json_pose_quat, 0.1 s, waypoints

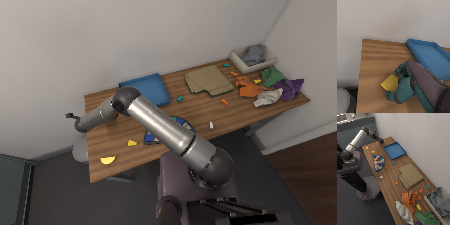R 438 574 17, 10 27 -96, 94 -33 0, 31, tips 15 14 124, 16 78 125, 6 43 71, -10 40 63, -21 40 57. Base. Camera 8 152 803, 49 -4 -87, -7 -100 0
{"arm": {"position": [0.438, 0.574, 0.017], "rotation": [0.084, -0.808, -0.571, -0.119], "gripper": 0.031, "thumb": [0.015, 0.014, 0.124], "index": [0.016, 0.078, 0.125], "middle": [0.006, 0.043, 0.071], "ring": [-0.010, 0.040, 0.063], "little": [-0.021, 0.040, 0.057]}, "base": [0.000, 0.000, 0.000]}

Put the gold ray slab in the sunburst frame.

{"arm": {"position": [0.437, 0.571, 0.034], "rotation": [0.085, -0.811, -0.567, -0.121], "gripper": 0.017, "thumb": [0.016, 0.029, 0.122], "index": [0.017, 0.063, 0.123], "middle": [0.006, 0.043, 0.067], "ring": [-0.010, 0.040, 0.059], "little": [-0.021, 0.039, 0.054]}}
